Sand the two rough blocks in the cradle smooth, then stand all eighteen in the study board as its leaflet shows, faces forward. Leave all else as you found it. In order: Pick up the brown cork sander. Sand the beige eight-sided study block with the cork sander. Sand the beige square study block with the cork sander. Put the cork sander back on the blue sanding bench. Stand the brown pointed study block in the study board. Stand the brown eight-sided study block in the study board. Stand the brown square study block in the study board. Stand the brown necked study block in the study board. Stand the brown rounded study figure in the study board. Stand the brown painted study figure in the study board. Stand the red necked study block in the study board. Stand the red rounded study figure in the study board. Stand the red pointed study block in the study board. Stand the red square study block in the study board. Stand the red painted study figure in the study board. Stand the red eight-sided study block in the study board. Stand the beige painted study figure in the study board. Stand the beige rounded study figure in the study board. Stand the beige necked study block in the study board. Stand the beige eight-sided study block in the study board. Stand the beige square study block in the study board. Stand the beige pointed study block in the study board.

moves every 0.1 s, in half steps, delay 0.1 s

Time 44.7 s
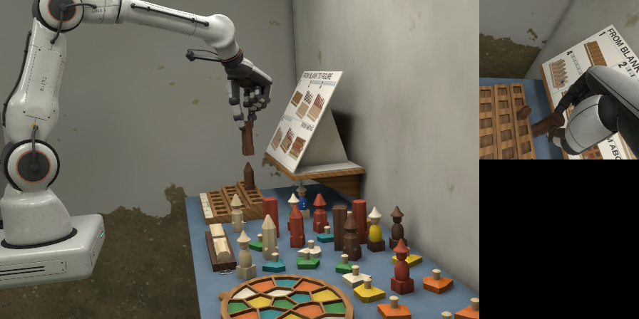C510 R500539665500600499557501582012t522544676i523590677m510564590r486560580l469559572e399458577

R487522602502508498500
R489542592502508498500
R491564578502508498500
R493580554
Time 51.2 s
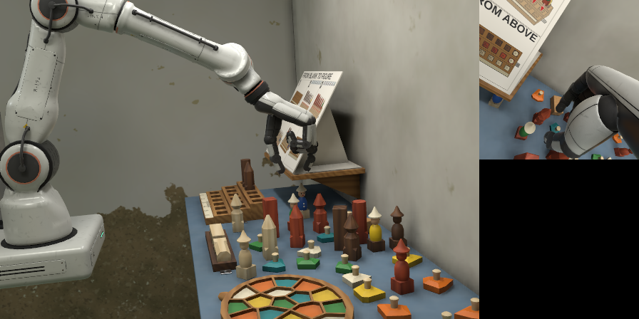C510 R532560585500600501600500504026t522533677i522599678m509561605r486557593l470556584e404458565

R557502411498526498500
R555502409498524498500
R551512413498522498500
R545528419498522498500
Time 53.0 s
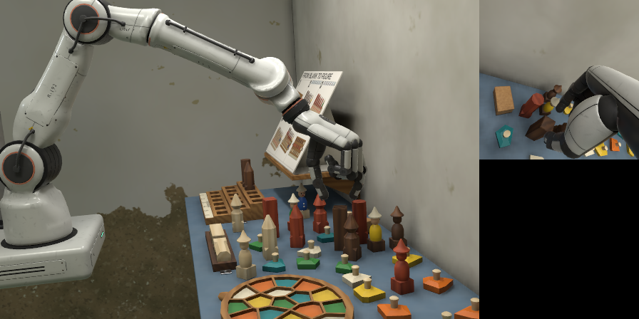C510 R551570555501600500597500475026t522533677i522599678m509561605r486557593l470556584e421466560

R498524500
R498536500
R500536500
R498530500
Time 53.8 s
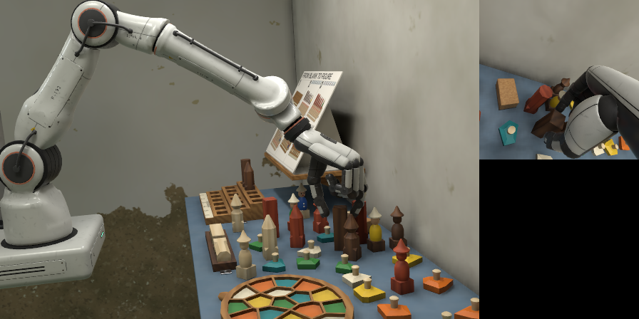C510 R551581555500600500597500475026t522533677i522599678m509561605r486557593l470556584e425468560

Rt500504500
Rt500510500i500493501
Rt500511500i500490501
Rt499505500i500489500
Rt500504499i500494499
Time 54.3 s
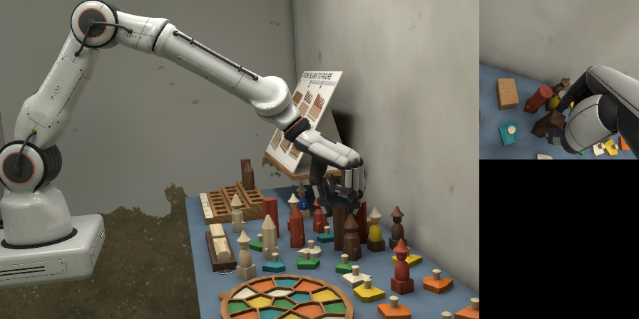C510 R551581555500600500597500475013t522543677i522592679m509561605r486557593l470556584e425468560

Rt500504498i500495498
Rt501511497i501491497m500501497r500501497l500500497
Rt501516496i502485496m500500495r500500496l501500496
Rt502520494i503481494r500500496
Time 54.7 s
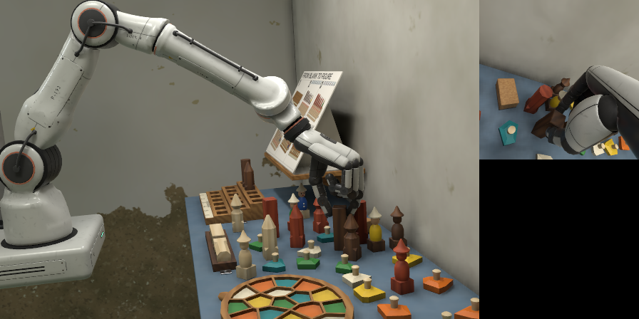C510 R551581555500600500597500475011t521544676i522590678m509562601r486557590l470556581e425468560

Rm500500495r500500496l501501496
Rt502520494i503481494m500500496r500500496
Rm500500496r500501496l501501497
Rm500500496r500501496l500501497
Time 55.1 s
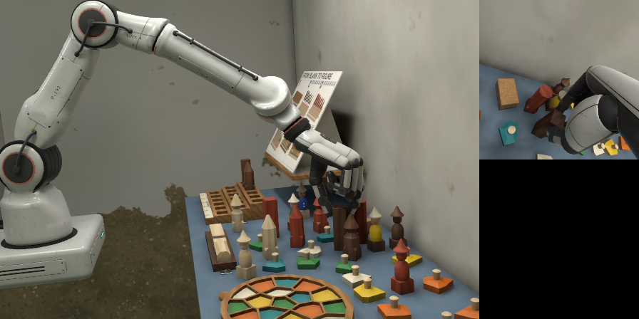C510 R551581555500600500597500475010t522544676i522590678m509562597r486557586l470557578e425468560

R498494500
R498472502500498500500m500500496r500501496l500501497
R496444506m500500496r500501496l500501497
R490416518
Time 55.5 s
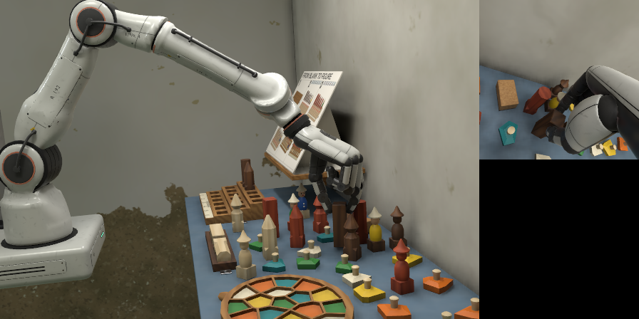C510 R551575555501600500597500476010t522544676i522590678m509562592r486559582l469558574e422467560

R482404532500498500500m500501497r499502498l500501498
R475406548500496500500
R465418562500494502500
R457432575500494502500
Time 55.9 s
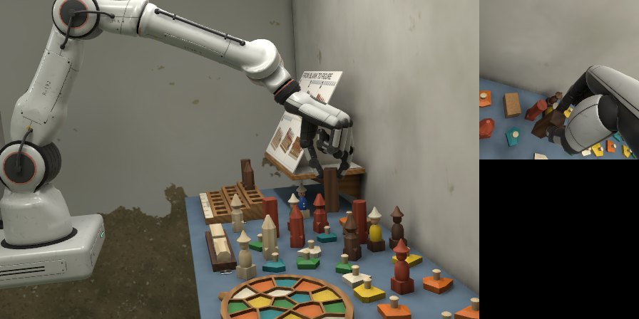C510 R546556565501600500598499479011t522544676i522590678m509563589r486560580l469559572e412461563

R451442581500494502500
R447454585500492502500
R445462587500492502500
R443468591502492502500
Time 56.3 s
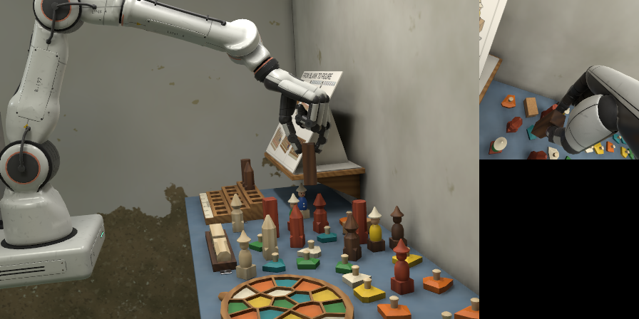C510 R535545584501600499599498483011t522544676i522590678m509563589r486560580l469559572e401457566

R443474593502492502500
R443480593500492502500
R445484595500492502500
R447486599502492502500
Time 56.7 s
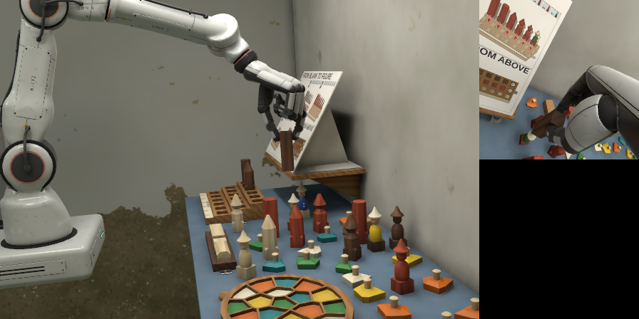C510 R521540607502600499599498489011t522544676i522590678m509563589r486560580l469559572e392455568

R451490597502492502500
R455492601502492502500
R459494602502492502500
R461496602502492502500
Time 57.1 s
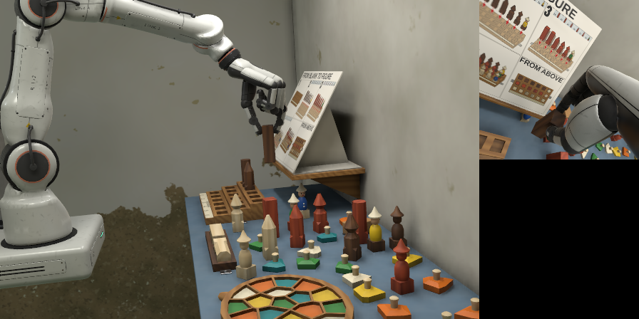C510 R513538626502600500600498494011t522544676i522590678m509563589r486560580l469559572e391455571

R465498602502492502500
R469498604502492502500
R473500604502492502500
R475500604502492500500
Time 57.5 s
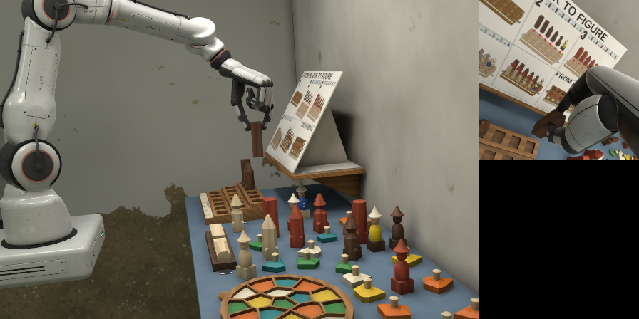C510 R506538650501600500600499500011t522544676i522590678m509563589r486560580l469559572e395457578

R477498604502492500500
R477496606502492500500
R479498604502492500500
R479500604502492500500
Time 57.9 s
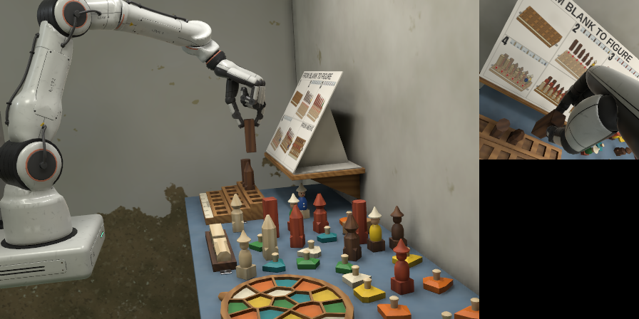C510 R502538674501600500600499505011t522544676i522590678m509563589r486560580l469559572e400461589

R479502602502492500500
R477512598502492500500
R475528590502492500500
R481552560
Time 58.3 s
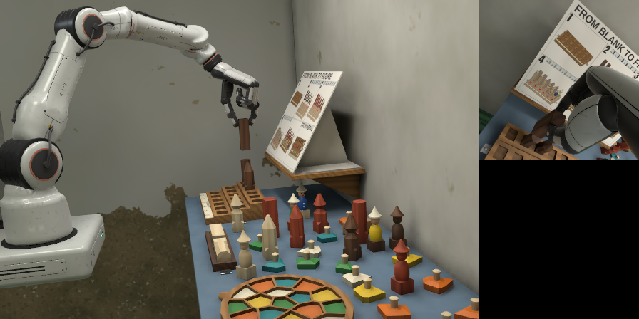C510 R497542696501600499599499511011t522544676i522590678m509563589r486560580l469559572e404469602

R490574530
R496586508504498498500
R498586498
R498566496
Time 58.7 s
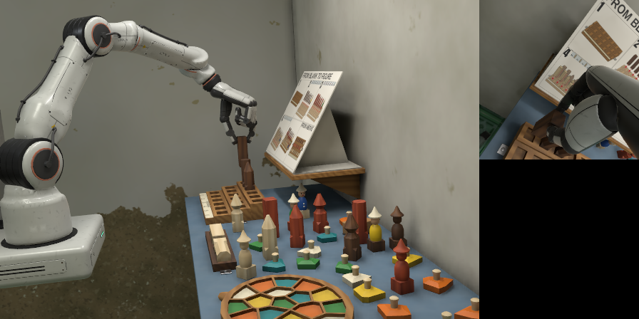C510 R496560700501600500599499513011t522544676i522590678m509563589r486560580l469559572e406472607

R500540496
R498518496
hold
hold
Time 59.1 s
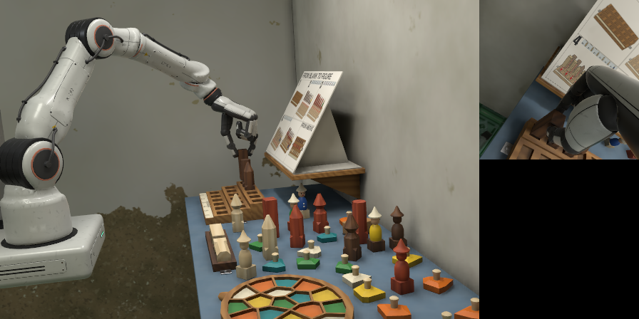C510 R496566700502600501599498513011t522544676i522590678m509563589r486560580l469559572e407473607

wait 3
R500496496
hold
R498496496
hold
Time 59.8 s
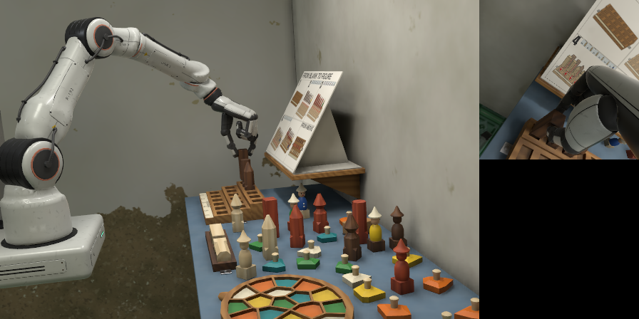C510 R496566700502600501599498512011t522544676i522590678m509563589r486560580l469559572e407473607

hold
hold
R500504498500502502500
R500510498
R500512498
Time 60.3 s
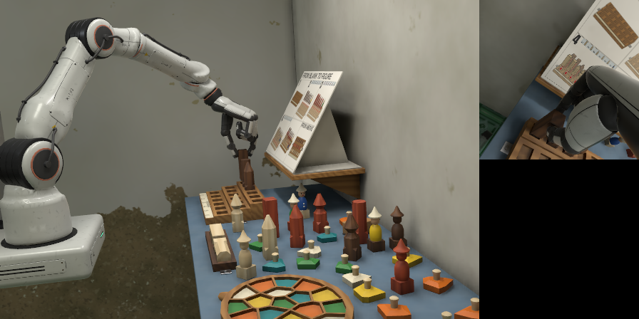C510 R496567700501600500599499512011t522544676i522590678m509563589r486560580l469559572e407473608

R500508498
R498508496
R498510496
R498510498
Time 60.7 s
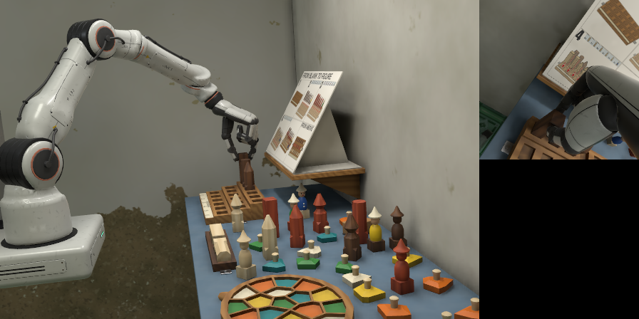C510 R496570700501600500599499512011t522544676i522590678m509563589r486560580l469559572e407474608

R498510498
R498508498
R498506498
hold
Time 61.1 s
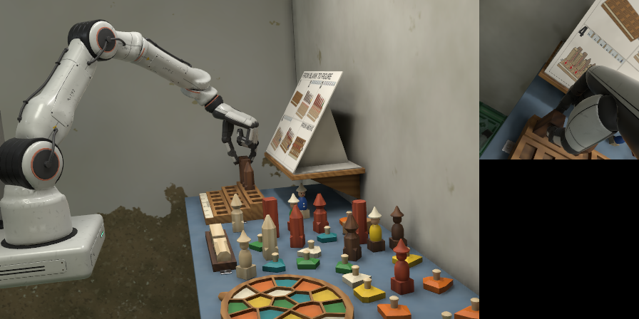C510 R496572700501600501599499512011t522544676i522590678m509563589r486560580l469559572e408474609

hold
Rt501515496i502485496m500501500r500501499
Rt501505499i501495499m500501500
Rt500499500i500501500m500499500r500499500
Rt500499500i500501500m500499500r500499500
Rt500498500i500502500
Rt500498500i500502500
Rt500494500i500505500m500500503r500500502l500499502
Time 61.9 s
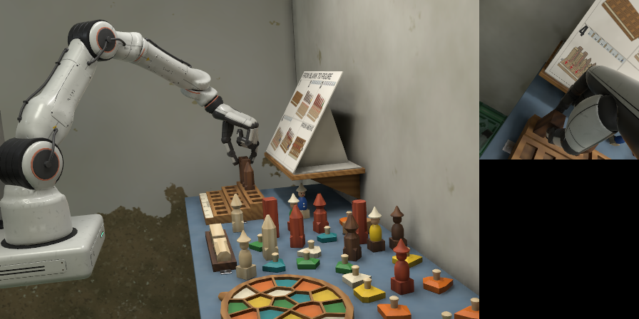C510 R496572700501600500599499512015t521541676i522593678m509563589r486560580l469559572e408474609

Rt500492500i500507500m500497505r500499505
Rm500499509l501497507
Rm500500509r500498509l501498505
Rm499500509l502497505
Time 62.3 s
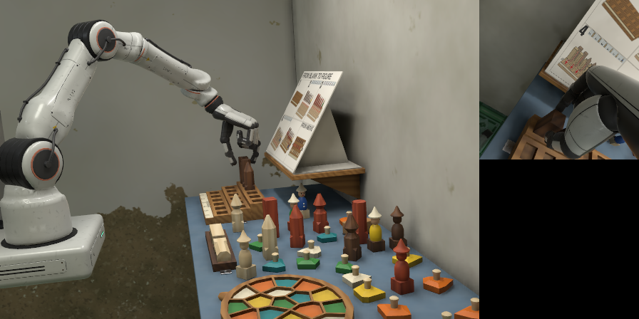C510 R496572700501600500599499512025t521534676i522599678m509561598r486558586l469556578e408474609

Rm499500507r500499506l501498504
R500494498m500500503r500500503l501499504
R502474492m500501502r500500503
R504452480502500500500i499499500l500500502
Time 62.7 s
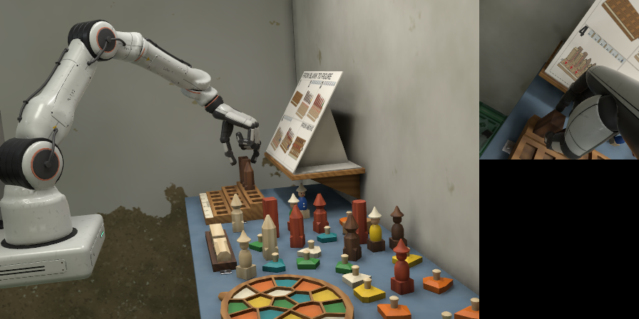C510 R496571699501600500599499512026t521534676i522600678m509561604r486557592l470555583e408474608

R509446452l500501502
R517452422502498500500
R521468404504498502500m500500501
R519482398
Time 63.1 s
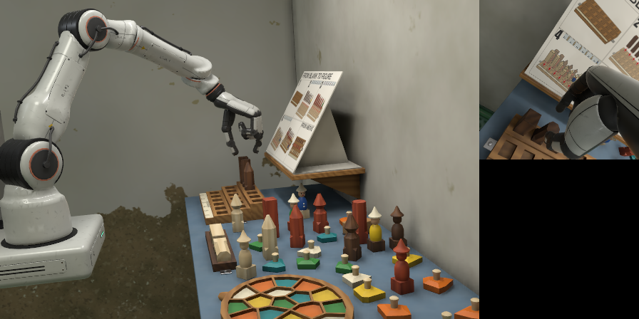C510 R500561682500600503599499513026t521534676i521600678m509561605r486557593l470556585e404466596

R517492396502500502500
R517496396502498500500
R519498392502498500500
R517498392502500500500
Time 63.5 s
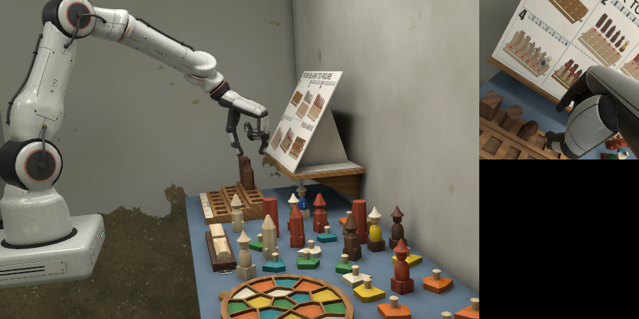C510 R505560659500600505599499514026t521534676i521600678m509561605r486557593l470556585e400460583

R519498394502500500500
R519498396502500502500
R521498396502500502500
R523496396502500500500
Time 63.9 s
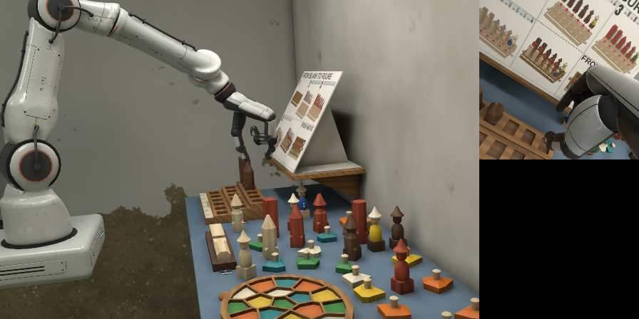C510 R509560639499600508599500515026t521534676i521600678m509561605r486557593l470556585e395457574

R525498396502500500500
R529498396502500500500
R533498398502500500500
R535498398502498500500
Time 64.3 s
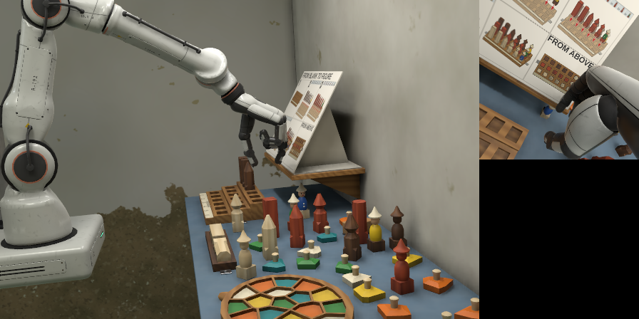C510 R516560614499599511599500515026t521534676i521600678m509561605r486557593l470556585e394456568

R537498398
R539498400502500500500
R541500402502500500500
R545498401502500500500
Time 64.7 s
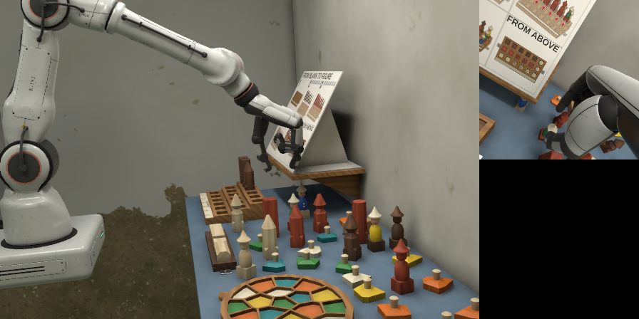C510 R524560595498599513599500516026t521534676i521600678m509561605r486557593l470556585e398457564

R545498405502500500500
R547498405502498500500
R549500405
R549500405502500500500
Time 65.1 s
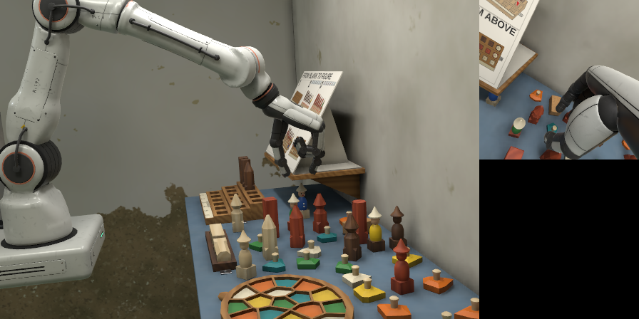C510 R536560572497599515598500518026t521534676i521600678m509561605r486557593l470556585e408460560

R549498407
R549498405502500498500
R549500405502500498500
R547506407502500500500
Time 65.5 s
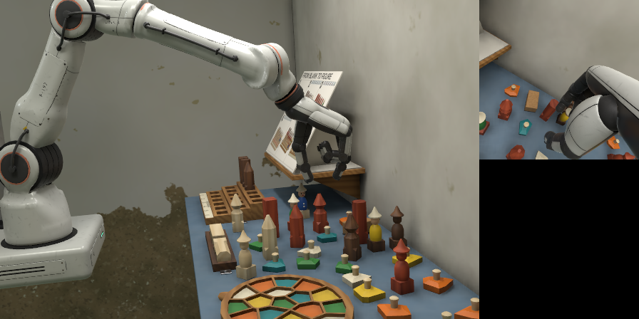C510 R546560554497598517598500518026t521534676i521600678m509561605r486557593l470556585e419466552

R541518414502500500500
R535534422502500498500
R519540452502500498500
R508538478
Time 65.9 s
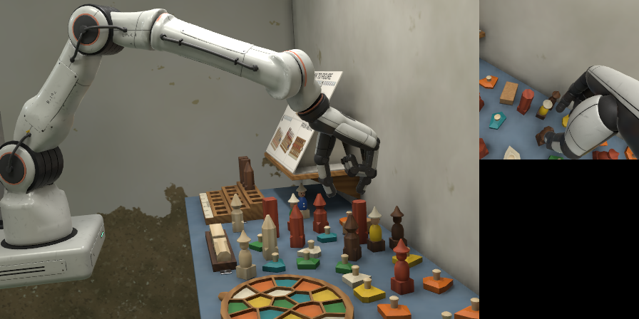C510 R553567538496598519598501519026t521534676i521600678m509561605r486557593l470556585e430474544

R500522496
R498506500
hold
hold
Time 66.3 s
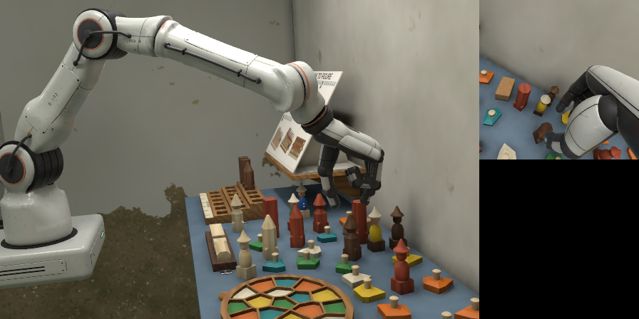C510 R554570537496598519598500519026t521534676i521600678m509561605r486557593l470556585e430475544

hold
hold
R498498502
R498498504
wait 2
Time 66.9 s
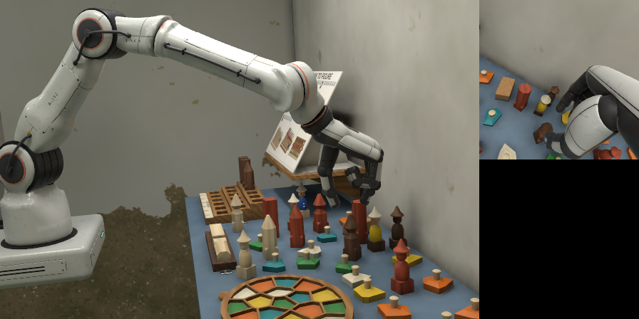C510 R554570538496598519598500519026t521534676i521600678m509561605r486557593l470556585e430475544

hold
R498516500
R498536500
R498550500
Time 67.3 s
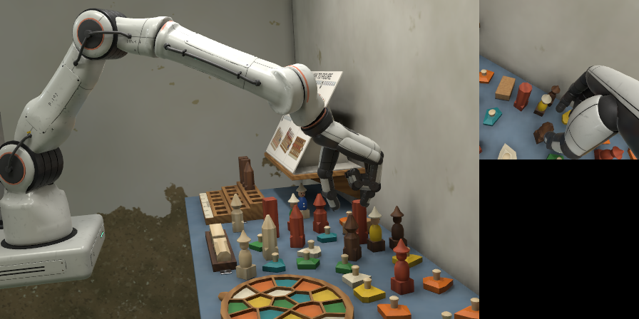C510 R554576538496598519598500519026t521534676i521600678m509561605r486557593l470556585e431476543

R498552500
R498554500
R498554500
R498546500
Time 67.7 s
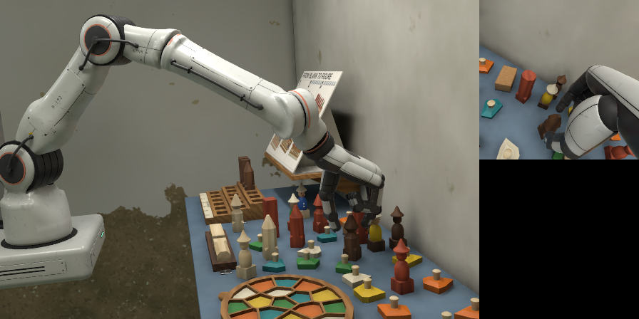C510 R554588538496598519598500519026t521534676i521600678m509561605r486557593l470556585e435479542

R498532500
R498516500
hold
hold
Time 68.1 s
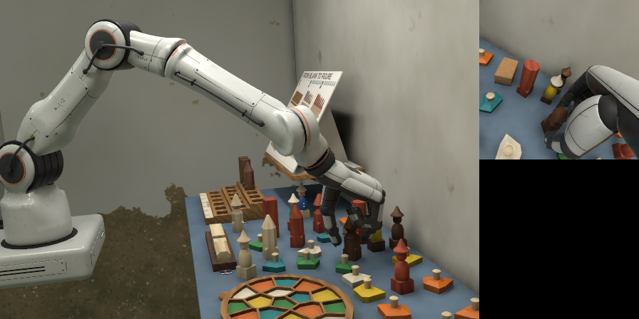C510 R554591538496598519598500519026t521534676i521600678m509561605r486557593l470556585e437481542

R498498502t500502500i500496499
Rt500508500i500490499
Rt500501500i500498500
Rt500505499i500495499m500501499r500500499l500500499
Rt500501500i500499500m500501500r500500501l501500500
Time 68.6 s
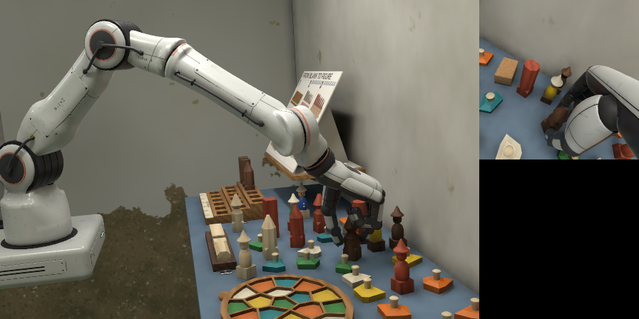C510 R554591538496598519598500519019t521537676i522595678m509561605r486557593l470556584e437481542

Rt500503500i500496500
Rt500502501r500500501
Rt500503500i500496500
Rt500504500i500496500
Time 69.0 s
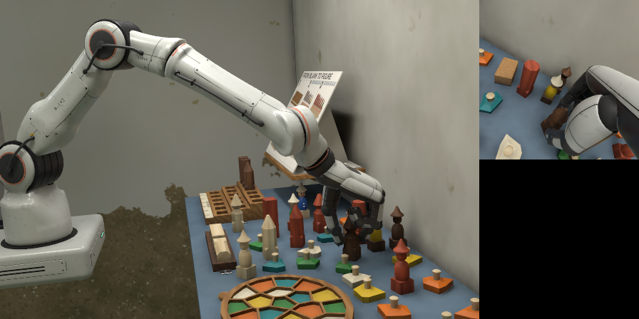C510 R554591538496598519598500519015t522541677i522591678m509562605r486557594l470556585e437481542

Rt500503499i500497499r500500499
Rt500510497i501490497m500500497r500501496l500500497
Rt501517495i502483495m500500495r500500496l500500496
Rt502519495i503482495r500500496l501500496
Rt502519495i503482494m500500495r500500496l501501496
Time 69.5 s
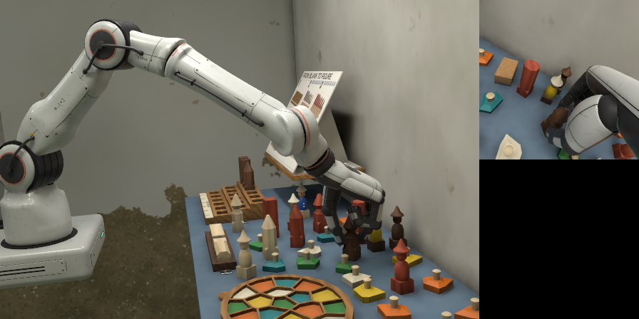C510 R554591538496598519598500519012t521542676i522589678m509562601r486557590l470556581e437481542

Rm500500496r500500496
Rm500500496r499500496l501501497
Rm500500496r499501496l500501497
R498494500m500500496r500501496l500501497
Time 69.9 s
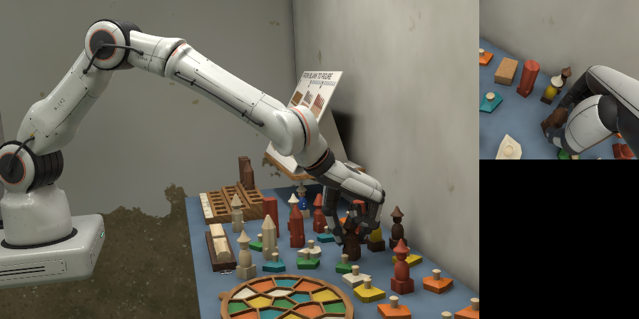C510 R554591538496598519598500519012t521542676i522589677m509563596r486557585l470557577e437481542

R496472502m500500496r500501496l500501497
R496446508500502500500m500500496r500501497l500501497
R490424524500504502500
R483418544502504506500m500501497r499502498l500501498
